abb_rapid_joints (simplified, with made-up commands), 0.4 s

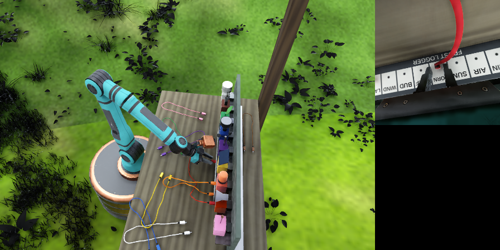R joints 16 -15 135 77 19 -88, 619 -84 873, 84 10 -53, -11 99 1, 28. Base. Camera 662 -924 2198, -14 62 -77, 97 23 2
MoveAbsJ [16.0,-15.5,135.1,77.1,19.5,-88.4], v10, fine, tool0;
g_MoveTo 27.8;
Set_base [0.0,0.0,0.0];

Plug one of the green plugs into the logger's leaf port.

MoveAbsJ [18.0,-22.4,133.5,44.5,26.6,-56.3], v400, fine, tool0;
